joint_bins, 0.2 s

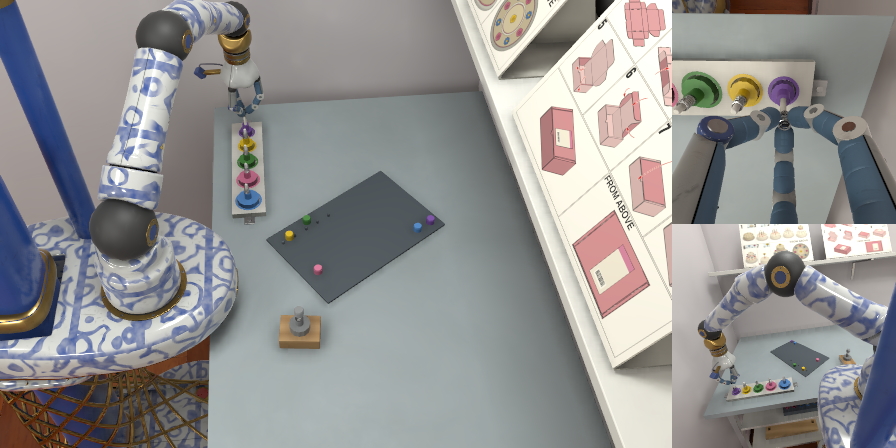R joints -72 49 -3 74 3 57 8, 255 536 91, 0 0 -100, 50 87 0, 7, tips 0 -12 146, 11 6 146, -9 5 146. Torso joints 554. Base. Camera 337 -819 1220, 7 65 -76, 99 -10 0

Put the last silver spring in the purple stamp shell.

128 129 128 128 128 127 128 0 128 128 128 128 128 128 128 128 128 128 128 128 128
